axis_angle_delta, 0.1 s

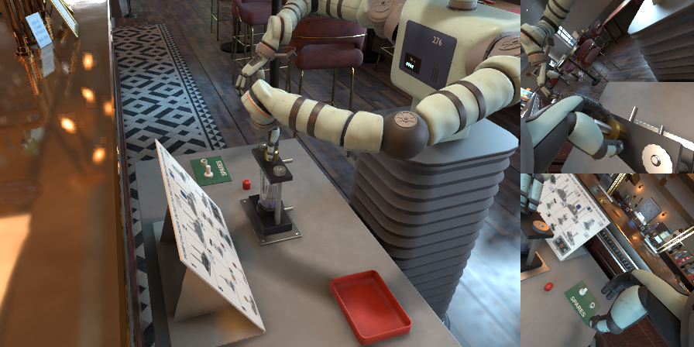R 449 -279 263, 0 0 -100, 99 17 0, 38, tips 13 14 105, 20 65 105, 6 65 106. L 480 -1 226, 0 1 -100, 44 90 1, 28, tips 12 -18 104, 20 -59 105, 5 -59 105. Base. Camera 783 818 750, -26 -78 -56, -95 31 1

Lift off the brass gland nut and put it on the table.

right position: 0.0 0.0 0.0; gripper: 3.9; thumb: 0.0 -0.1 0.0; index: 0.0 0.1 0.0
left position: 0.0 0.0 0.1; rotation: -0.01 0.03 1.00 10.2; gripper: 1.3; thumb: 0.2 -2.1 -0.6; index: -0.2 1.2 -0.3; middle: 0.0 1.2 -0.4
base: 0.0 0.0 0.0
